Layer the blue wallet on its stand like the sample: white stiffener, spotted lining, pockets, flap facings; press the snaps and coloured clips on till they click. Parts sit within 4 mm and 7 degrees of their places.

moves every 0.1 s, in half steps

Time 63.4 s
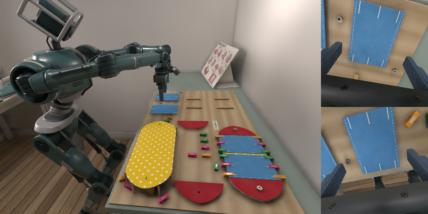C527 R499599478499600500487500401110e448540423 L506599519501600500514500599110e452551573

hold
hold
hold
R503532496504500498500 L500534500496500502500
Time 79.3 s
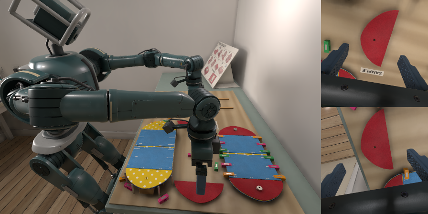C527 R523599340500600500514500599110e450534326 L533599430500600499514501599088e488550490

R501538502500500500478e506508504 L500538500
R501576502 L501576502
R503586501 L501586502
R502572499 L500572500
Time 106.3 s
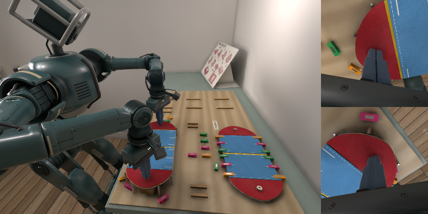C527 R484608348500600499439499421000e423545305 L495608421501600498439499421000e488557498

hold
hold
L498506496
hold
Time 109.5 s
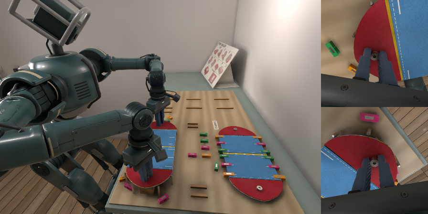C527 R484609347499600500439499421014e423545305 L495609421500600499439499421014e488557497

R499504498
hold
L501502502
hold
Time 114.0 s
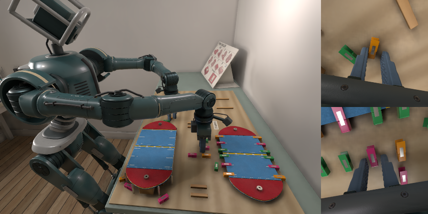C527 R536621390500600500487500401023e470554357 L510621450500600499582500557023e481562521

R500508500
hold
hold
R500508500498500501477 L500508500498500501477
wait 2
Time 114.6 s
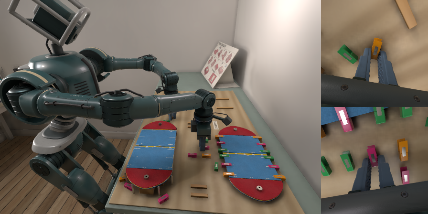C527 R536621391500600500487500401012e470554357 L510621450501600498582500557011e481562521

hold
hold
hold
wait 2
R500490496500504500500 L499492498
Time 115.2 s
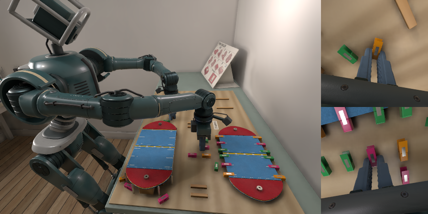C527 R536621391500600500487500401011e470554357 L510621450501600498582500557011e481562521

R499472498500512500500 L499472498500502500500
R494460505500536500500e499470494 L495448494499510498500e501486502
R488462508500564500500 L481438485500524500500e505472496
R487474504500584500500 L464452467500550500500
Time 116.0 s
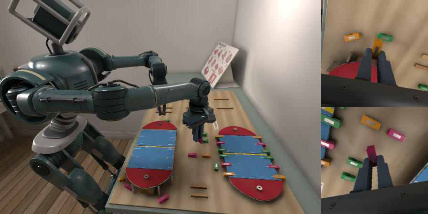C527 R531610393500600500410500457011e468546352 L496606436501600499599499490011e485556512

R483484506500602500500 L436484438501592502500
R483484506500602500500 L436484438501592502500
R483484506500602500500e495476494 L434484439500592500500
R483482506500600500500 L434484439500592500500
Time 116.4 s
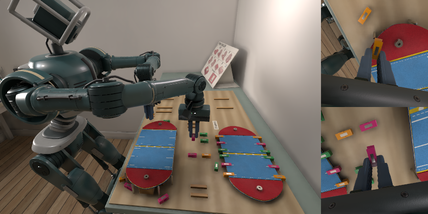C527 R527606394500600500405500531011e467542350 L481602423500600499570499428011e488554499

R483482506500600500500 L436482438500592500500
R482484504502600499500 L436484438500590500500
R482484504502602499500 L438486441500586500500
R483484506500602500500 L454488456500568500500
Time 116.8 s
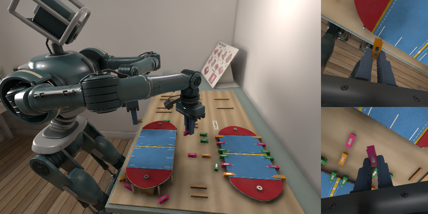C527 R523603395500600500452500588011e465538348 L467599410500600499509499400011e488552482

R483484506501596502500 L471492472501544502500
R487488504500574500500e495478498 L484496486499524503500
R492494502500552500500 L494498492498510501500
R496496502500530500500 L498500496
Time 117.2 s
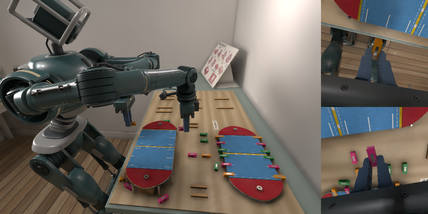C527 R520600396500600500507500600011e464534347 L463597405499600499486499401011e487551477

R498498501500514500500
hold
hold
hold
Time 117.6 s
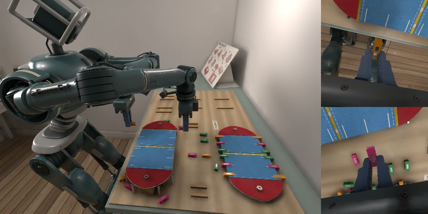C527 R520600396500600500514500599011e464533347 L463598405499600499487499401011e487551477

R500522500 L502526517
R497546499 L505554533500502500500
R497556499 L508564539
R497550499500502500500 L507558532
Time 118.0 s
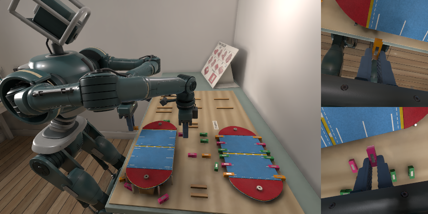C527 R520609396500600500514500599011e465537347 L464608412499600499486499401011e488556483

R489534501 L511538519
R484516503 L518518505502500499500
R481504502 L517506498
R485500501 L513502498
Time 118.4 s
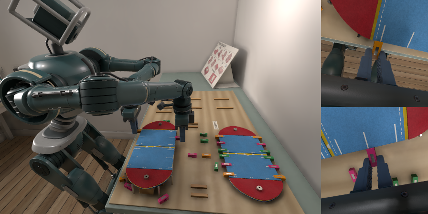C527 R517612396500600500515500599011e465539346 L467612413500600500486500401011e488559486

L508500498
R498500501
hold
hold
R492500502 L506500499
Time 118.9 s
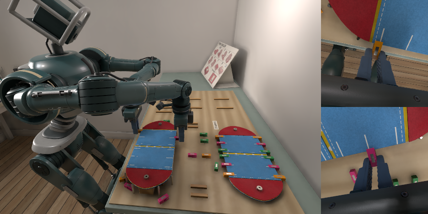C527 R516612396500600500514500599011e464538345 L468612413500600500486500401011e488559486

R486500503 L515500499
R479500502499498503500 L521498498499498498500
R475502503499498507500 L523498498500498496500
R475504503500498509500 L525498497499498494500
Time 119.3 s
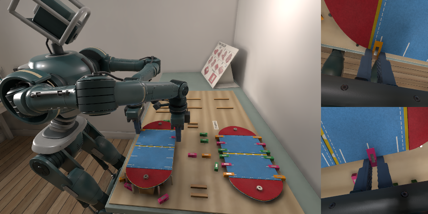C527 R513612397499600499514501599011e464538344 L471612412500600500486500401011e488558486

R466508503500498513500 L532496498499496489500
R462508505499498516500 L537496498498496487500
R461510506 L539496499497494486500
hold
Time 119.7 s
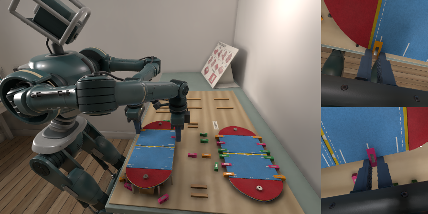C527 R513612397499600499514501599011e464538344 L471612412500600499486499401011e488558486

hold
R473508504499498512500 L526496498500498491500
R486504503501500506500 L513498500500500496500
R496502502501500502500 L504500500499500498500
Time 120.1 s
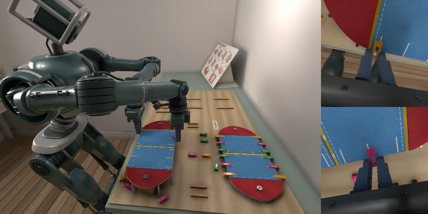C527 R513612397499600500514501599011e464538344 L471612412499600500486499401011e488558486

R504500500501500497500 L497500499500500500500
R506500499 L496500500
R506500499501502497500
hold
hold
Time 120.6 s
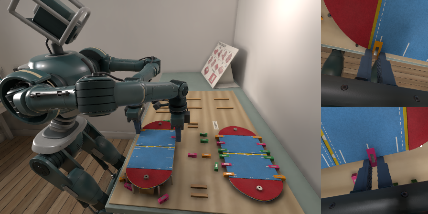C527 R513612397499600500514500599011e464538344 L471612412500600500486499401011e488558486

R506500499501500497511 L496502502500502500511
hold
R502500499 L500498500
R498496501498500501500 L502492499
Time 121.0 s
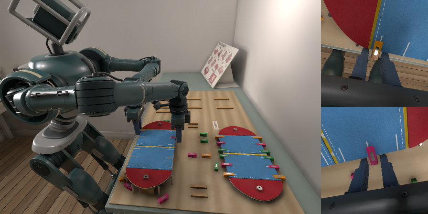C527 R513612397500600500514500599022e463538343 L471612412500600500485499401022e488558486

R500482500498502501500 L500480500
R507468496500506500500 L505468502
R517464480500524500500 L534464501500498500500
R528468466500548500500 L568468498
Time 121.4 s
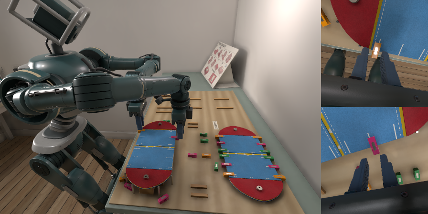C527 R515606395500600500522501598022e463536343 L474606412500600500486499401022e488555487

R541476451500570500500e495486498 L597478497500498500500
R547486441500584500500e498492501 L615486498
R552492437500588500500e502500504 L622492499499498498500
R551492435500590500500 L624492499
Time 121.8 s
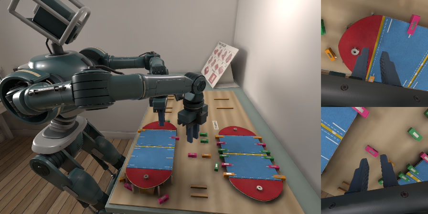C527 R526602381499600500579500562022e463534343 L500602412500600499487499401022e488553487

R551492435500590500500 L623492498
R550492438500588500500 L619492498499498498500
R545494442500582500500 L610492498
R542492449499574498500 L601492497501498497500
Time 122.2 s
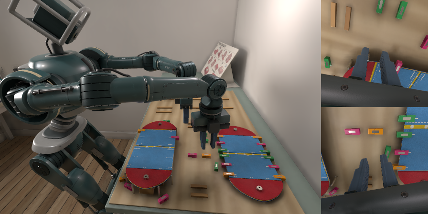C527 R537601368499600501600501502022e465537347 L525601412499600499489499401022e487551479

R534492457499562498500 L588492497
R526496467499548498500 L566494499
R518498478498532501500 L544496499
R510498488498516501500 L523498498
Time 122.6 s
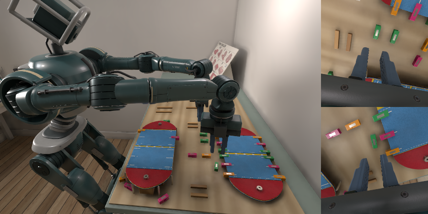C527 R542600362499600500596501472022e467540352 L537600412500600499489499401022e483549464

R505498496500506500500 L511500499
hold
hold
hold
hold
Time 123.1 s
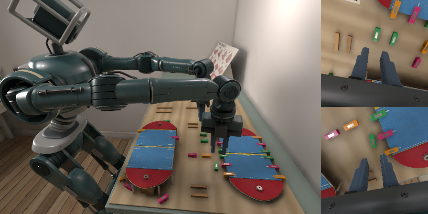C527 R542600362499600501595501469022e468540353 L539600411500600500489500401022e483549462

R500530500500502500503 L499532498500500500503
R499562503 L499562498500502500500
R499580503500502500500 L499578498500504500500
R501576502 L499574498
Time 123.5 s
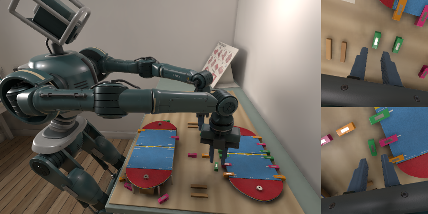C527 R542613362499600501595501468025e468546353 L538613411500600500487500401025e483554462

R500560500 L500560500
R500542500 L500544500
R500526500 L500526500
R500530500 L502516499
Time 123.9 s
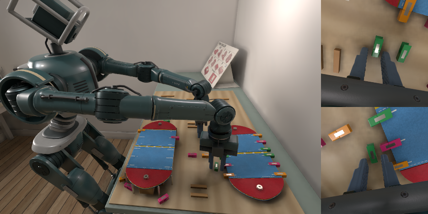C527 R542618362501600501595499468024e469550353 L538620411501600499487499401025e482559461

L504510498
hold
hold
R497516499 L504504498501500502475
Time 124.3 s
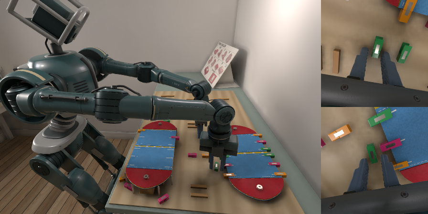C527 R542618362502600500595499467024e469550353 L538621411501600499487499401025e482560461

R498502501499500503500
R500482500
R500460500500500500500
R498438501
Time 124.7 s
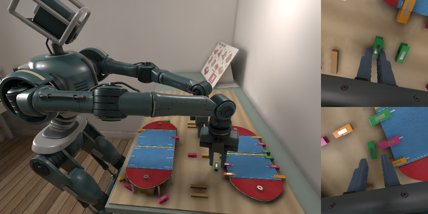C527 R542614362501600500595499468025e468547352 L538621411500600499487499401011e481560460

R496430502501500502500
R495440503
R496456502
R498476501501502502500
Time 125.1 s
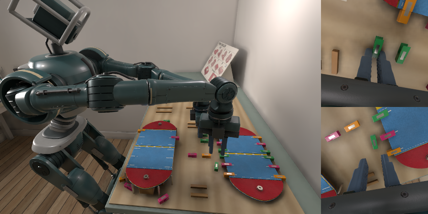C527 R541600362501600500595500468025e467540351 L538621411500600499487499401011e481559460

R500490500
R500498500
hold
hold
hold
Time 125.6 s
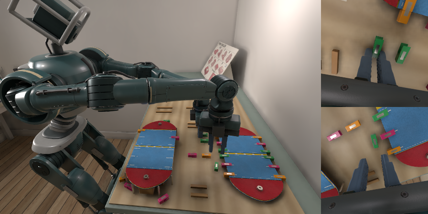C527 R541599362500600501594500467025e467539351 L538621411500600499487499401011e481559460

R500532500498498501500 L501484502
R500562500 L501458502
R500578500 L500428500
R500574500 L497412499
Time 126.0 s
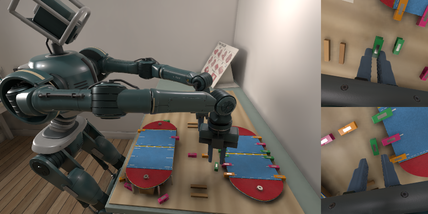C527 R541612362499600500595501468025e468545351 L538610411500600500487500401011e483555462

R500562500 L497422499
R500544500 L500446500
R500526500 L500472500
R500514500
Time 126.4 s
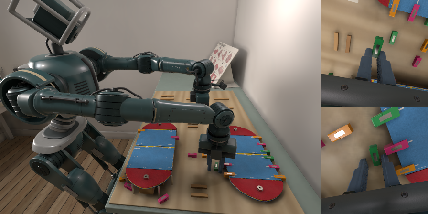C527 R541621362500600500595500468025e468550352 L538600411500600500487500401011e483549462

R500506500
hold
hold
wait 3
L502502499
